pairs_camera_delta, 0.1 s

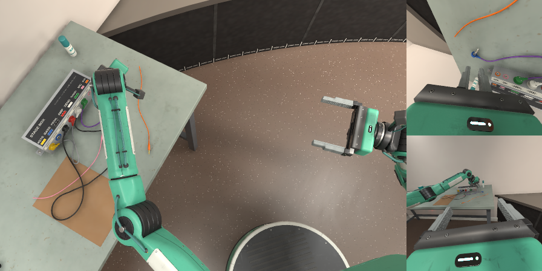R 301 -36 756, -95 -26 17, 29 -92 25, 110. L -298 -200 983, -24 -29 93, -62 78 8, 20. Camera 959, -1 -31 -95

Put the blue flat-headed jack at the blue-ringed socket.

R: position x=+0 y=+0 z=+0 rotation rx=+0.1 ry=+0.0 rz=+0.0 | L: position x=+8 y=-6 z=+15 rotation rx=-4.9 ry=-6.4 rz=+12.7
